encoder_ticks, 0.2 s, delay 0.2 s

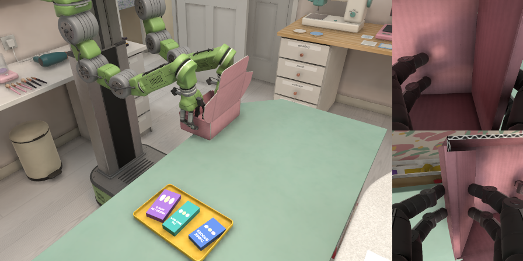R joints -7 10 57 53 87 -162 -4, 558 -86 854, 0 23 -97, 0 97 23, 28, tips 18 -23 147, 18 21 147, -18 22 147, -18 -22 147. L joints -13 16 49 48 60 -152 -15, 578 95 820, 0 6 -100, 1 100 6, 75, tips 18 45 147, 18 -46 147, -18 -46 147, -18 45 146. Torso joints 592. Base. Camera 1199 -888 1517, -51 64 -57, 79 61 -3
1972,2161,2693,2655,3034,210,2001,28,18,-23,147,18,21,147,-18,22,147,-18,-22,147,1899,2235,2610,2595,2731,319,1875,75,18,45,147,18,-46,147,-18,-46,147,-18,45,146,592,0,0,2048

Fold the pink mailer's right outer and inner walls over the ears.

1946,2169,2683,2650,2989,196,2012,25,18,-21,146,18,20,147,-18,21,146,-18,-22,146,1895,2235,2599,2599,2717,322,1871,73,18,45,147,18,-43,147,-18,-46,147,-18,45,146,592,0,0,2048
